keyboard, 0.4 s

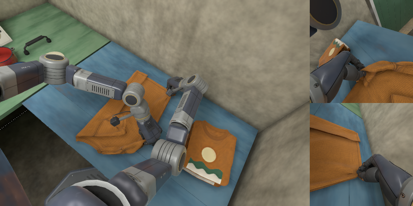R 159 726 520, 0 100 1, -42 -1 91, 0, tips 15 46 124, 22 51 126, 3 53 126, -13 47 121, -28 49 110. L 39 715 260, -3 100 4, -66 -5 75, 0, tips 15 -38 126, 22 -52 126, 6 -51 126, -12 -47 121, -28 -49 109. Base. Camera 1531, 9 84 53, 99 -11 0

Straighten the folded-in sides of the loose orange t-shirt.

R> a3 r8 w2 L> a8 r29 s8 k1 q6 l1
